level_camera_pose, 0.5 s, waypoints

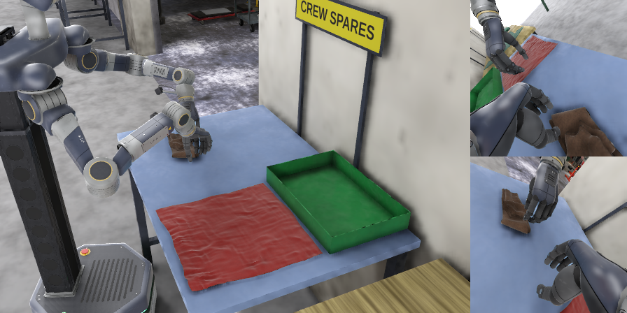R -165 804 1371, 0 100 0, 39 0 92, 40, tips 15 19 124, 21 74 125, 4 74 125, -12 75 122, -28 77 109. L -214 839 1564, 0 100 0, -16 0 99, 36, tips 15 -21 124, 21 -72 126, 4 -72 125, -13 -73 122, -28 -74 109. Base. Camera 1724, -1 51 86, 100 2 0
R459701593500600500539500592040t500500500i500500500m500500500r500500500l500500500 L447710641500600500484500599036t500500500i500500500m500500500r500500500l500500500 B500500500

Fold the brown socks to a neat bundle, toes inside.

R458701586500600500565500576040 L445725638500600500494500600036i501500500
